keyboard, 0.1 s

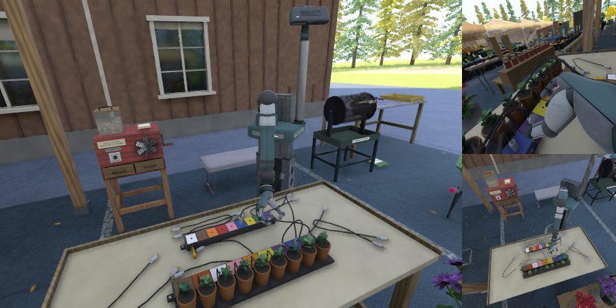R 152 584 725, 46 57 -68, -82 -3 -57, 26, tips 16 19 107, 16 76 108, 7 43 71. Base. Camera 712, -2 37 93, 100 5 0

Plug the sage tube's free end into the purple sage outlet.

> d13 r10 w10 i1 q3 j4
